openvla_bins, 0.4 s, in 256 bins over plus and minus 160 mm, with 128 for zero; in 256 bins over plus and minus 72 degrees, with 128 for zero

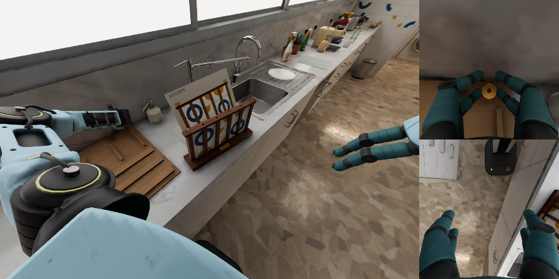R 307 62 248, 0 66 75, -85 -39 34, 112, tips 19 -66 131, 19 66 131, -19 66 131, -19 -66 131. L -499 -90 787, -57 1 82, 68 -56 47, 19, tips 18 18 131, 19 -18 131, -19 -20 131, -19 20 131. Base. Head 32 49. Camera 1534, 0 -66 -75

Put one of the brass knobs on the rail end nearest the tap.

128 128 128 128 128 128 255 128 128 128 128 128 128 128 128 128 128 128 128 196 116 86 129 138 126 44 128 128 128 128 128 128 128 130 128 128 126 127 128 128 128 128 128
